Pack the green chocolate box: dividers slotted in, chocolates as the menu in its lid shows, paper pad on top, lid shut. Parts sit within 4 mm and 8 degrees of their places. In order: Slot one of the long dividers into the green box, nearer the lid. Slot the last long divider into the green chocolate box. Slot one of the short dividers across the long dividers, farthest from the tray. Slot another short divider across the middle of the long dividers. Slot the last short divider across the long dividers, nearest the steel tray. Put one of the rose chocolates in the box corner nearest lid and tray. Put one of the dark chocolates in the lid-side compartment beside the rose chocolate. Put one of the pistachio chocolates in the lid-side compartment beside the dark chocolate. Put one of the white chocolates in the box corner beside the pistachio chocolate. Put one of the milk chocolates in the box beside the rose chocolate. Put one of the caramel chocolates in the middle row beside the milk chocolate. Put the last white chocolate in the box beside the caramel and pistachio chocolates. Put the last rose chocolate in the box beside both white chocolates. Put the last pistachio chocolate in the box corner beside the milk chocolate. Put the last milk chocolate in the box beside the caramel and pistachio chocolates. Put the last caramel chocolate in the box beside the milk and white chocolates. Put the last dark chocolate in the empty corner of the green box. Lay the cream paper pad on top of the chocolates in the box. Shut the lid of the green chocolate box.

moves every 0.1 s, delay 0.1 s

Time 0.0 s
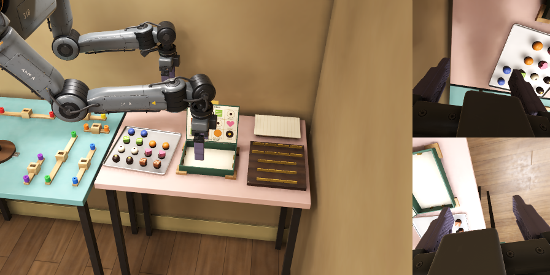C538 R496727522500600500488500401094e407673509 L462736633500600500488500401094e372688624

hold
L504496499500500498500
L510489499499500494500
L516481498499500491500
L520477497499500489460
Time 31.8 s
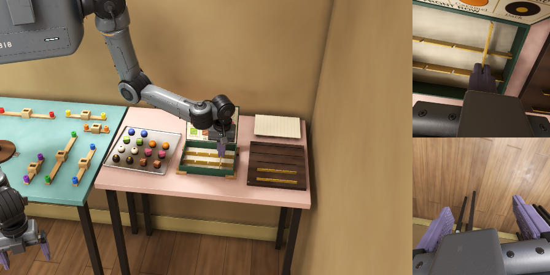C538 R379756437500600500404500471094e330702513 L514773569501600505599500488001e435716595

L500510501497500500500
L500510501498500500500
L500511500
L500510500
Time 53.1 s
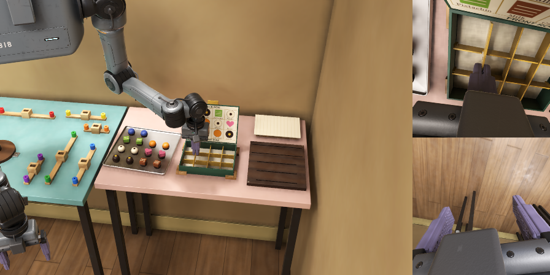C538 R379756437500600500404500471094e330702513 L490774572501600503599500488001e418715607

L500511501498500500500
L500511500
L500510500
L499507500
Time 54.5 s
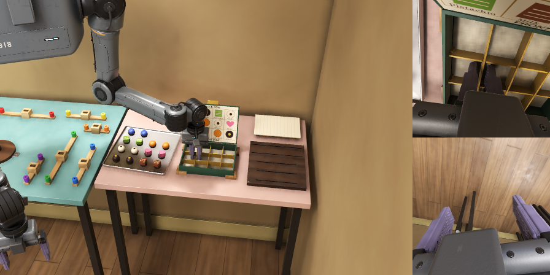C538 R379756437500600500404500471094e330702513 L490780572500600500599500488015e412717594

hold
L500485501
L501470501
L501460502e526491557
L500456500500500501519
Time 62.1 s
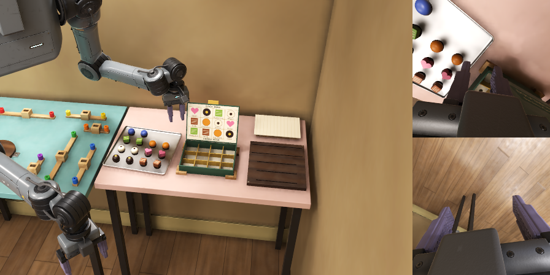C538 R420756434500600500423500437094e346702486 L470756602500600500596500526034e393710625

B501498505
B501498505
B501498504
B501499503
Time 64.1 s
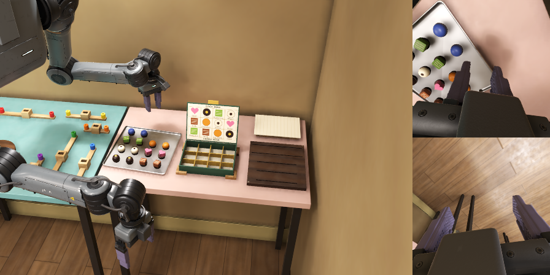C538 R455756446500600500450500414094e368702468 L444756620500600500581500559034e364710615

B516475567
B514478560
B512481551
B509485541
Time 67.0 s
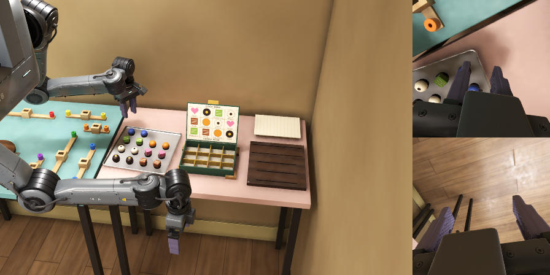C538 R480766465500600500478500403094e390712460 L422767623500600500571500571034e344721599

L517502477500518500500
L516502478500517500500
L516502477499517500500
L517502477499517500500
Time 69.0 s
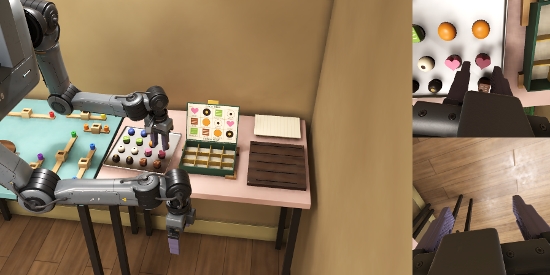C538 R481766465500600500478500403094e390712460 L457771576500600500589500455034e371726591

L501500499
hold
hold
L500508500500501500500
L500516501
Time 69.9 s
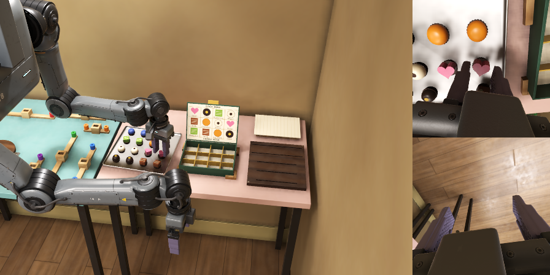C538 R480766465500600500478500403094e390712460 L457778575500600500588500453034e370727586

hold
L500500500500500500497
L500500500500500500496
hold
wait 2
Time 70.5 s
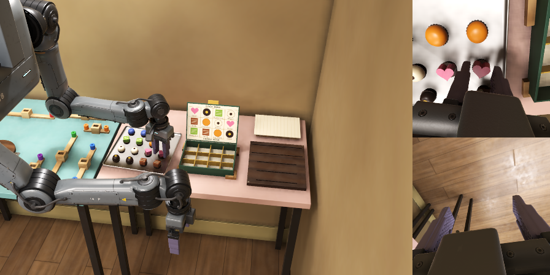C538 R480766465500600500478500403094e390712460 L457778575500600500588500453034e370727586

L500500500500500500497
hold
L500500500500500500497
hold
hold
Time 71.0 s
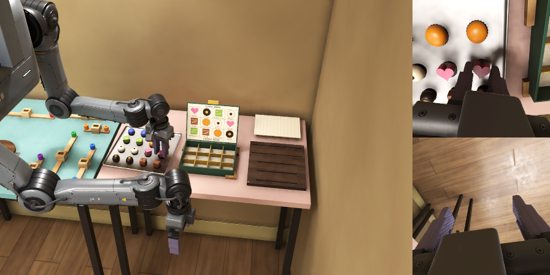C538 R480766465500600500478500403094e390712460 L457778575500600500588500453026e370727586

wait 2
L502487501
L505475502
L514475505500496500500
L524482507500491500500
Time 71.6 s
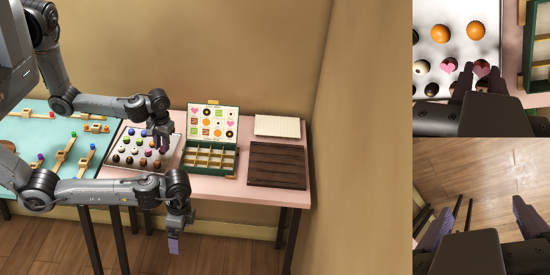C538 R480766465500600500478500403094e390712460 L459771576500600500589500454026e372727589

L535490510500487500500
L543496513500485500500
L545500514500484500500
L542503512500485500500
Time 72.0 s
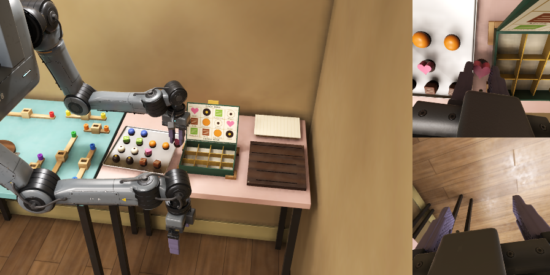C538 R480766465500600500478500403094e390712460 L475768581500600500596500473026e386725588

L530510509500489499500
L517517506500494499500
L505521503500497500500
L500521500
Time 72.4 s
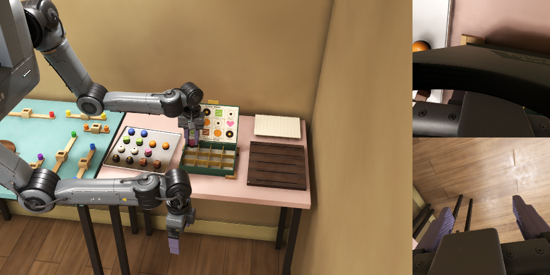C538 R481766465500600500478500403094e390712460 L486773585500600500599500487026e399722583

L499513500
hold
hold
hold
L500500500
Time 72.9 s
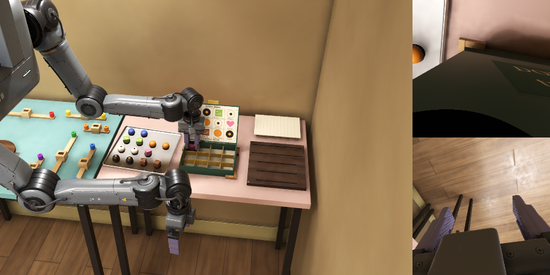C538 R480766465500600500478500403094e390712460 L486777585500600500599500487026e399722580

L500500500500500500503
hold
hold
hold
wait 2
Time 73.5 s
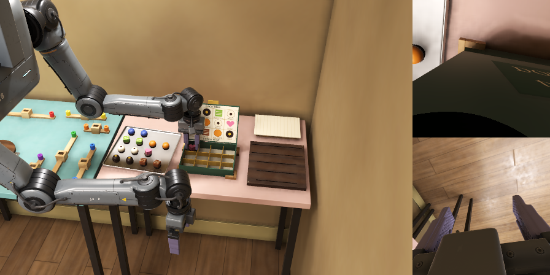C538 R480766465500600500478500403094e390712460 L486777585500600500599500487029e399722580

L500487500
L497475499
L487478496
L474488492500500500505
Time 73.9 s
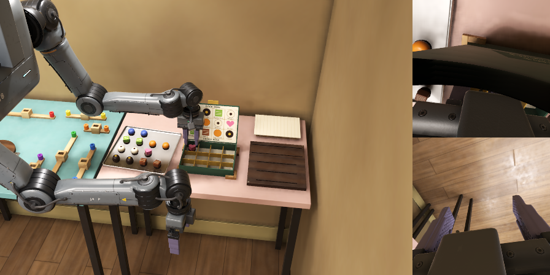C538 R481766465500600500478500403094e390712460 L485771584500600500599500487029e398722583

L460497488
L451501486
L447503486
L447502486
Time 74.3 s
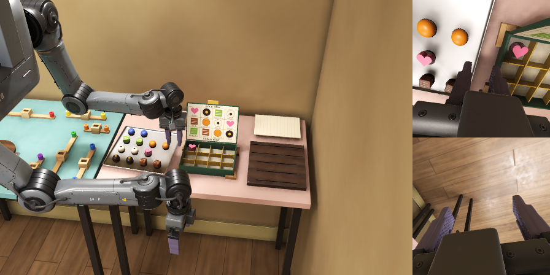C538 R480766465500600500478500403094e390712460 L467769579500600500599500487035e384725590

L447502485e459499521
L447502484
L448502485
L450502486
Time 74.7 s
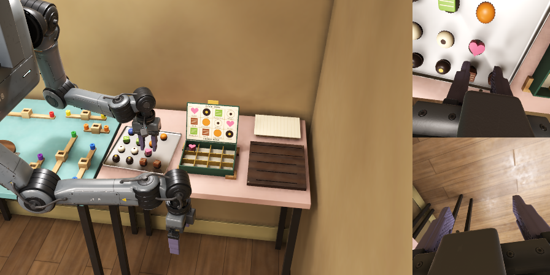C538 R480766465500600500478500403094e390712460 L443770572500600500599500487034e365725598

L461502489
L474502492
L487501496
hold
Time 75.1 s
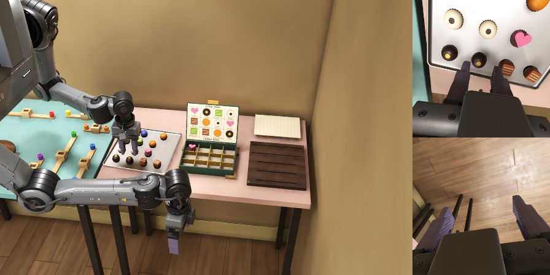C538 R480766465500600500478500403094e390712460 L428771567500600500599500487034e352721605

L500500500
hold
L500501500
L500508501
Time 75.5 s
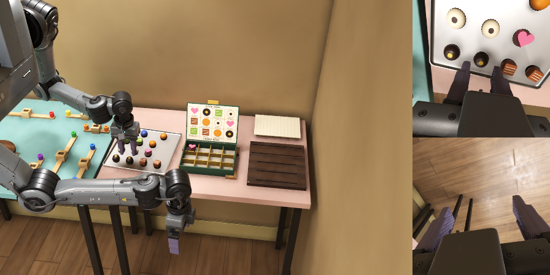C538 R480766465500600500478500403094e390712460 L428771567500600500599500487034e352721606

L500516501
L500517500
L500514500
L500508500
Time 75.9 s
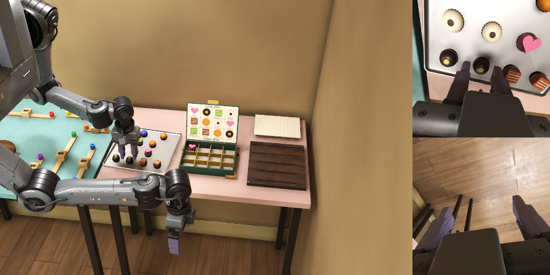C538 R480766465500600500478500403094e390712460 L427777567500600500599500487034e349722601

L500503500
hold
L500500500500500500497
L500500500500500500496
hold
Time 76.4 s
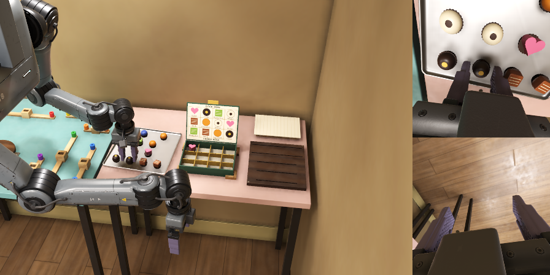C538 R480766465500600500478500403094e390712460 L427778567500600500599500487034e348722598

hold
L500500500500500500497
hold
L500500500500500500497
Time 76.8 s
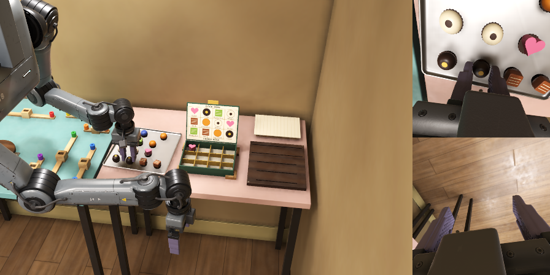C538 R480766465500600500478500403094e390712460 L427778567500600500599500487027e348722598

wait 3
L502486501
L507473502
L519474505
L530482506
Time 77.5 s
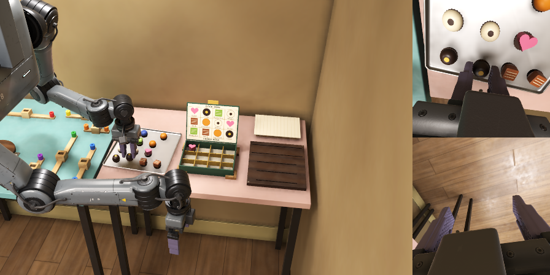C538 R480766465500600500478500403094e390712460 L429772568500600500599500487026e352722604

L541491507
L548497510
L552500511
L552500511
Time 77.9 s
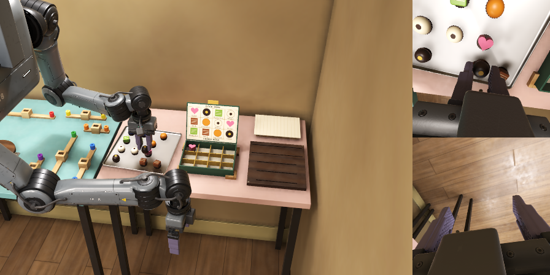C538 R480766465500600500478500403094e390712460 L445767572500600500599500487026e366725600

L552500511
L552500512
L551500511
L551499511
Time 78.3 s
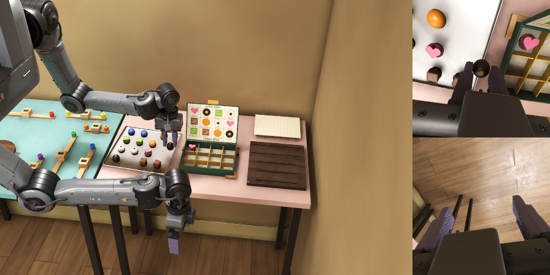C538 R480766465500600500478500403094e390712460 L468768577499600500599500487026e385725590

L551500511
L549501511
L538508508
L524517505
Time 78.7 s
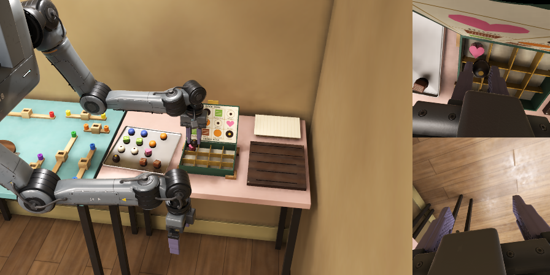C538 R481766465500600500478500403094e390712460 L491768582499600499599501487026e404720583

L510523503
L503523501
L500514501
L500504500
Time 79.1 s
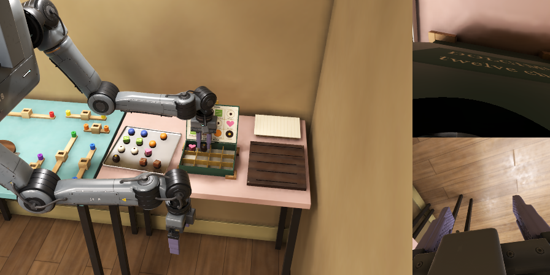C538 R480766465500600500478500403094e390712460 L497776583499600499599501487026e410717577

hold
hold
L500500500500500500503
hold
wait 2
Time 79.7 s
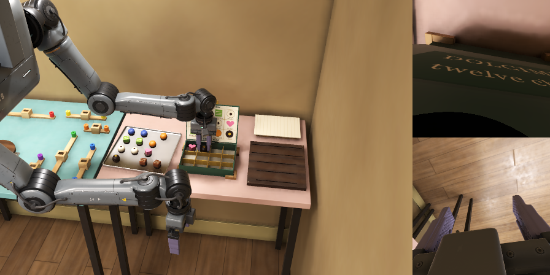C538 R480766465500600500478500403094e390712460 L497777583500600500599500487026e410717577

hold
hold
hold
L499487501
L497476501
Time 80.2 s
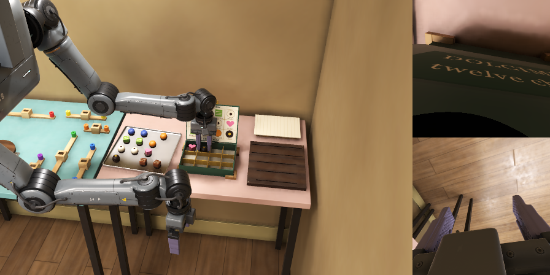C538 R480766465500600500478500403094e390712460 L497777583500600500599500487029e410717577

L489479503
L478488504500500500505
L465496506
L456500508500499501500
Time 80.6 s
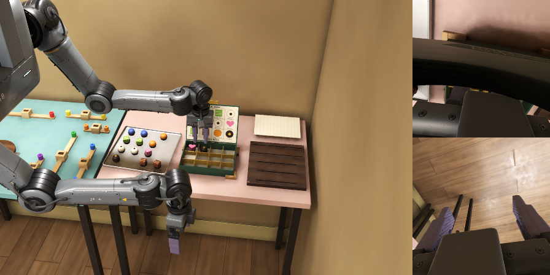C538 R481766465500600500478500403094e390712460 L492769584500600500599500487029e405719582

L451502509
L450502509500499500500
L450502509500498500500
L450502510
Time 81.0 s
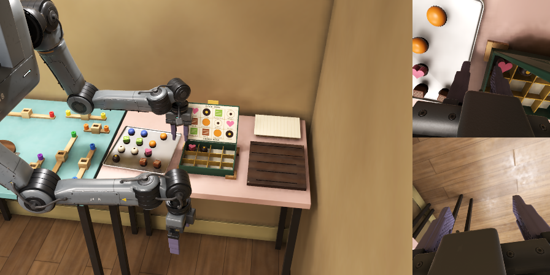C538 R481766465500600500478500403094e390712460 L472769588500600500599500488034e386725590

L451502510
L451502509500499501500
L452502508
L454502508500499500500
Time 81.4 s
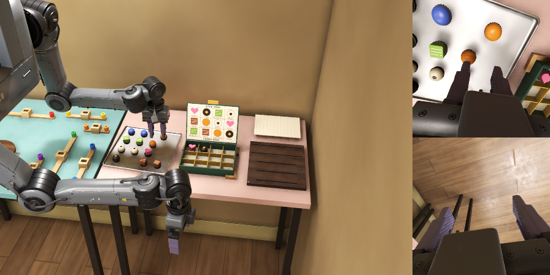C538 R480766465500600500478500403094e390712460 L450770592500600500600500490034e365726595

L465502507500499500500e467493504
L477501504e480495504
L490500502e491497502
Le498499500
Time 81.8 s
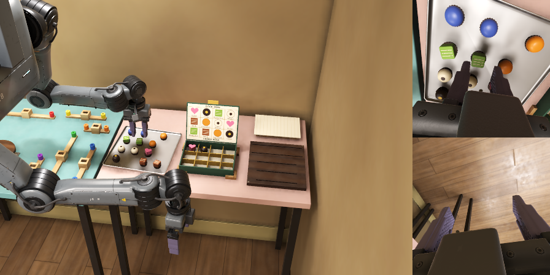C538 R480766465500600500478500403094e390712460 L434770594501600500600499491034e349723596

hold
hold
L501509501
L501517501500499500500
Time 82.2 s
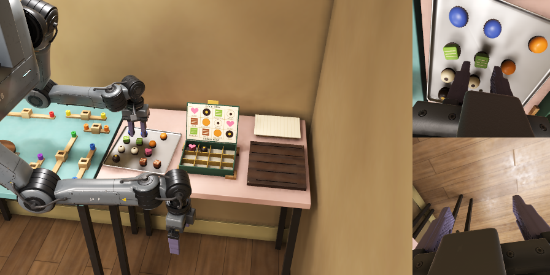C538 R480766465500600500478500403094e390712460 L433770594500600500600500491034e349723596

L500517500
L500514500
L500508501
L500502500
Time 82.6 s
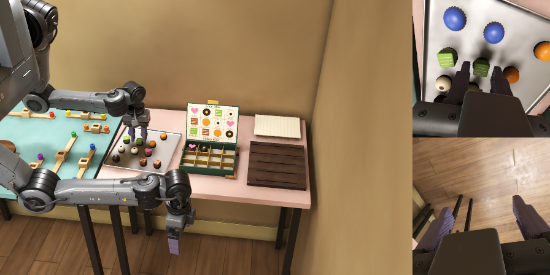C538 R480766465500600500478500403094e390712460 L433777595500600500600500492034e349724589

L500500500
L500500500500500500497
L500500500500500500496
hold
hold
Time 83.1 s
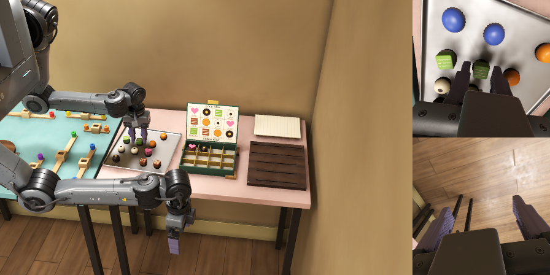C538 R480766465500600500478500403094e390712460 L434778595500600500600500492030e349724589

L500500500500500500497
hold
L500500500500500500497
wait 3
L502487500
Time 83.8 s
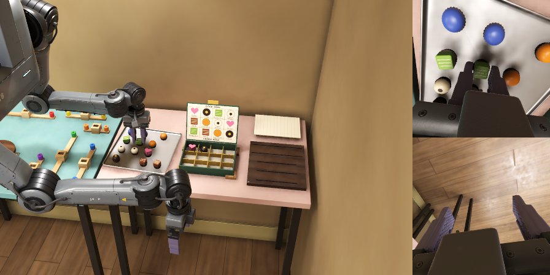C538 R480766465500600500478500403094e390712460 L433778595500600500600500492026e349724589

L505475499
L515474499
L526481496
L538490492500501500500
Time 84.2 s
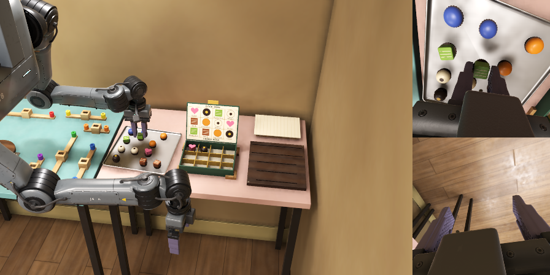C538 R480766465500600500478500403094e390712460 L436770595500600500600500492026e352723597

L546497491
L549500491500501500500
L550500491
L549500491500501500500
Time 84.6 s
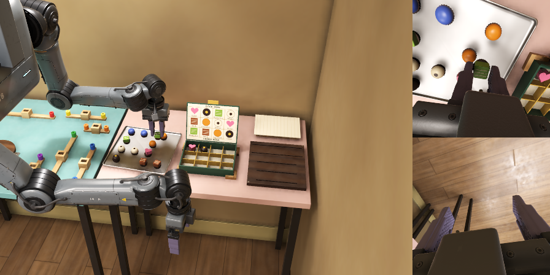C538 R480766465500600500478500403094e390712460 L455768591500600500600500491026e371725596

L549499491
L549499491500501500500
L549500491500502499500
L549500491
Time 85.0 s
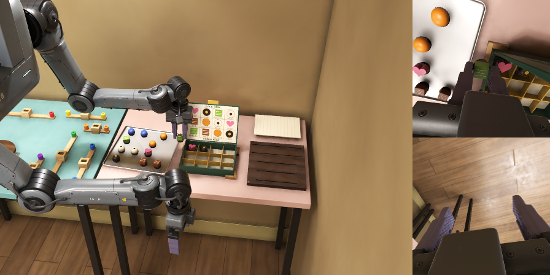C538 R480766465500600500478500403094e390712460 L477768587499600500599501490026e392723590

L549500491
L548500492500501500500
L545502492
L534509494500501499500
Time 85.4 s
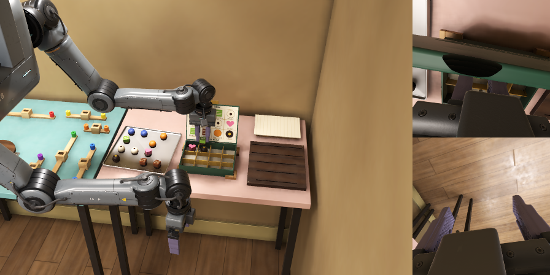C538 R480766465500600500478500403094e390712460 L499768584499600500599501488026e412716581

L520517496
L508523498
L502522499
L500513500
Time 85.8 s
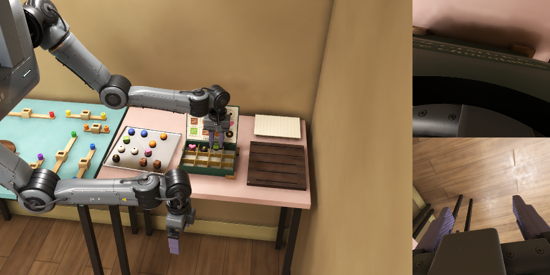C538 R480766465500600500478500403094e390712460 L509774582499600500599501487026e422708575

L500504501
hold
hold
L500500500500500500503
hold
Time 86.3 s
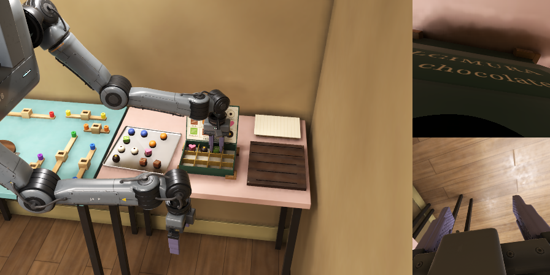C538 R480766465500600500478500403094e390712460 L509778582500600500599500487026e423708574

hold
hold
hold
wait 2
L499487500
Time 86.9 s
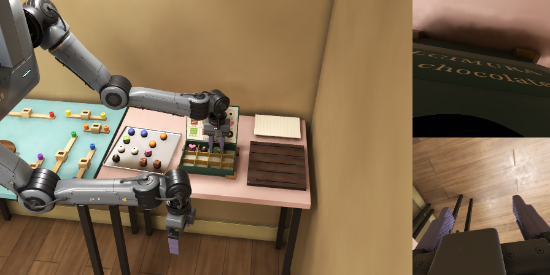C538 R480766465500600500478500403094e390712460 L509778582500600500599500487029e423708574

L496475500
L487478501
L476489501500500500505
L462497500
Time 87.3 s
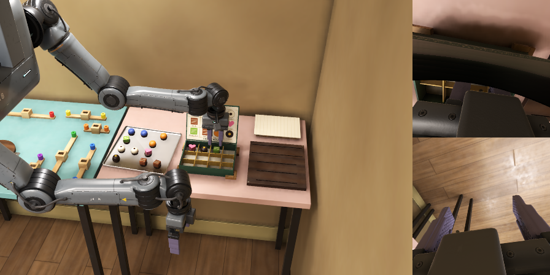C538 R481766465500600500478500403094e390712460 L507770582500600500599500487029e419711576

L452500499
L447502500
L447503500
L447503500
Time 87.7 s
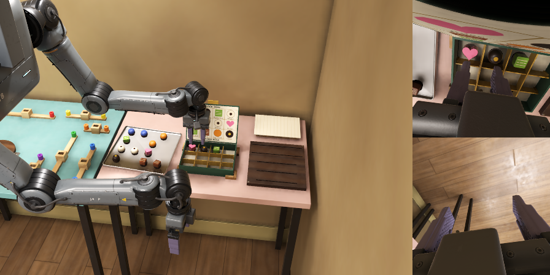C538 R480766465500600500478500403094e390712460 L488769582501600500599499487034e401721584

L447502500
L447502501
L448502501
L448502500
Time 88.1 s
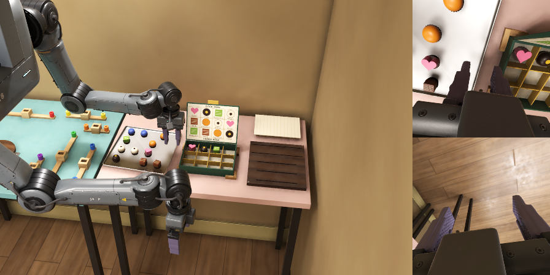C538 R480766465500600500478500403094e390712460 L465770581501600500599499487034e380725592

L448502500
L449502500
L453501500
L464501500
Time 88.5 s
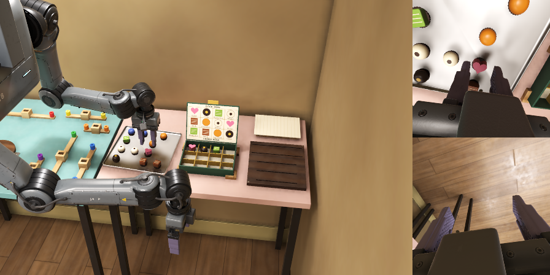C538 R480766465500600500478500403094e390712460 L442770581501600500599499487034e359724599

L477501500
L490500499
hold
hold
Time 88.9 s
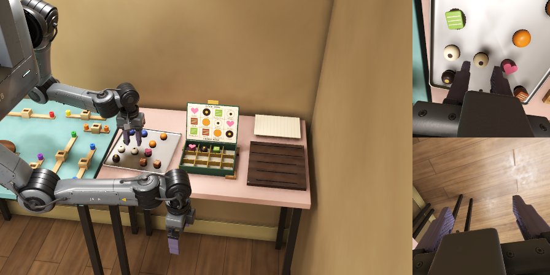C538 R480766465500600500478500403094e390712460 L430770581500600500599500487034e348721602

hold
L500509501
L500517501
L500518500
